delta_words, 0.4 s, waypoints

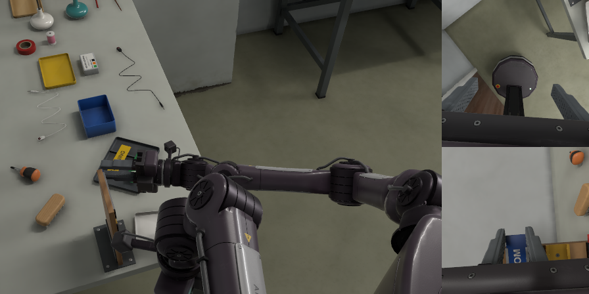R -211 1017 769, -100 0 2, 0 100 0, 29. L -16 815 365, 0 100 0, 28 0 96, 110. Camera 1233, 4 77 64, 100 -6 0

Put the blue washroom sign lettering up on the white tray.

R left 38 down 1 away 107 tipaway 1 close 6 L left 1 away 1
